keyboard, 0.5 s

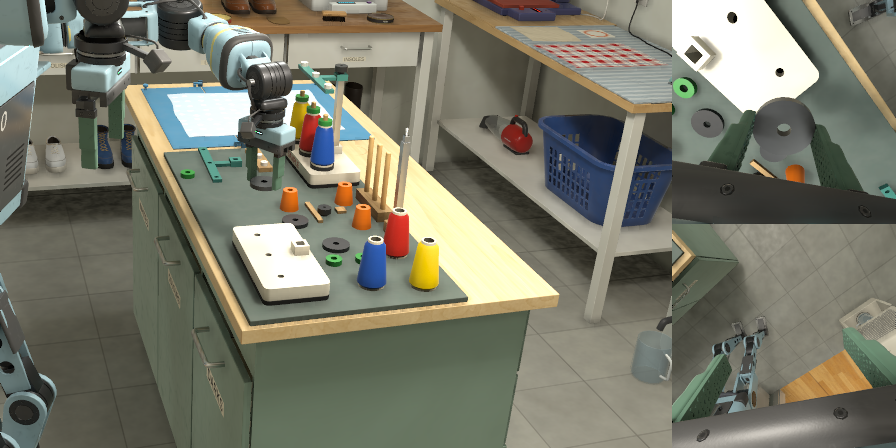R -283 504 1282, 0 100 0, -9 0 -100, 110. L -85 777 1850, 0 100 1, -81 -1 58, 55. Base. Camera 936, 3 42 91, 100 -8 0

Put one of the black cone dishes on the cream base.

L> a4 r1 s26 x10
